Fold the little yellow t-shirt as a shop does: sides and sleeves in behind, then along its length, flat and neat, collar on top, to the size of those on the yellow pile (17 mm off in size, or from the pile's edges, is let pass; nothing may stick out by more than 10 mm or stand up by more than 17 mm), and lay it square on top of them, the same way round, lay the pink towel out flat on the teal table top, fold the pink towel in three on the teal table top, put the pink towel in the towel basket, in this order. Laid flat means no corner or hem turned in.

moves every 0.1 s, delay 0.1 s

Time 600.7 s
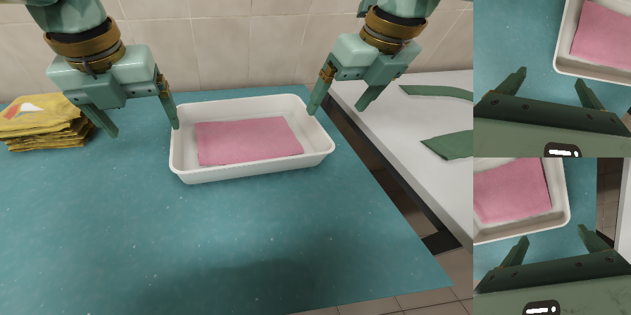C549 R551553321495599515598502518103e614511280 L458553306500599515598497517104e396502263 E491549

R512494467502501499505 L480494462502500502504
R511495470502500499500 L482495465502500502500
R510496474502500500500 L484496469
R508497480 L488498476501500501500
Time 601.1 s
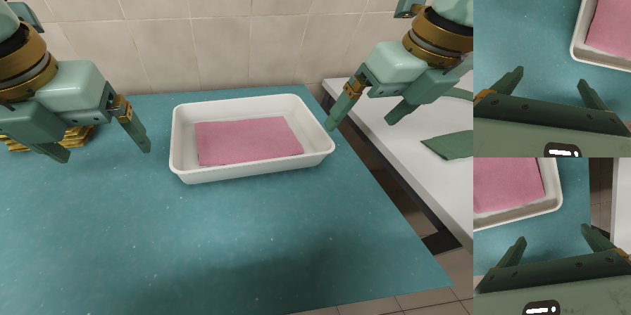C549 R556551308496598520598501517108e622512271 L450551290498598520599499517108e386500251 E491549

R506498485500500499500 L491499483
R503499492500500499500 L495499491500500501500
hold
hold
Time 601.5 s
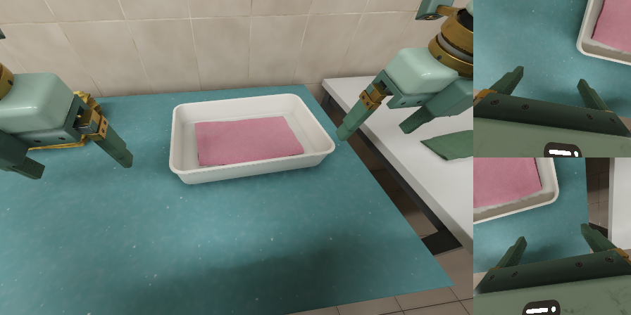C549 R558550303496598521599500517108e625513266 L447550284497598521599500517108e382500244 E491549

hold
hold
hold
hold
